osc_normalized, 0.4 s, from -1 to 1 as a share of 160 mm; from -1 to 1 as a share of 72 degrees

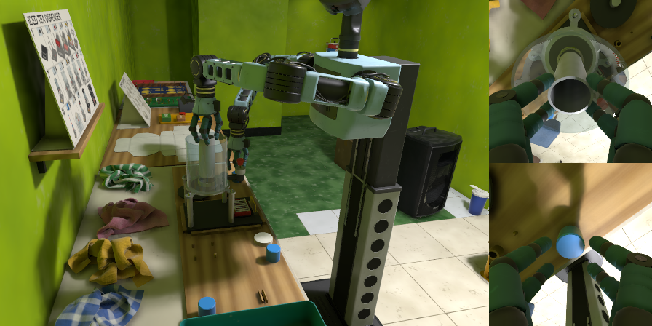R 344 -280 863, 0 0 -100, -65 -76 0, 41, tips 18 -28 131, 19 29 131, -19 29 131, -19 -29 131. L 501 -14 1091, 0 0 -100, -65 -76 0, 33, tips 19 25 130, 19 -25 131, -19 -24 130, -19 24 130. Base. Camera 640 1082 1484, -21 -89 -40, -97 23 2

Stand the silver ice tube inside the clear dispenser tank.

[0.000, 0.000, 0.000, 0.000, 0.000, 0.000, 0.26, 0.000, 0.000, 0.000, 0.000, 0.000, 0.000, 0.000, 0.000, 0.000, 0.000, 0.000, 0.000, 0.004, -0.001, -0.064, 0.000, 0.000, 0.000, 0.67, 0.000, 0.000, 0.000, 0.000, 0.000, 0.000, 0.000, 0.000, 0.000, 0.000, 0.000, 0.000, 0.000, 0.000, 0.000]
